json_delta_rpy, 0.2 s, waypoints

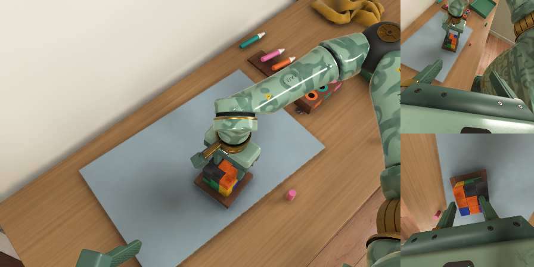R 416 -269 114, 0 0 -100, 100 -10 0, 54. L 357 20 347, -12 -73 -67, -99 7 11, 110. Base. Camera 266 57 848, 30 -42 -86, -83 -55 -2

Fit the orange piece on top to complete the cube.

{"right": {"position": {"x": 3.5, "y": 0.9, "z": 19.5}, "rotation": {"roll": 0.1, "pitch": -0.7, "yaw": 0.0}}, "left": {"position": {"x": 0.0, "y": -0.1, "z": 0.0}}, "base": {"forward": -0.1, "left": 0.0, "turn_left": 0.0}}
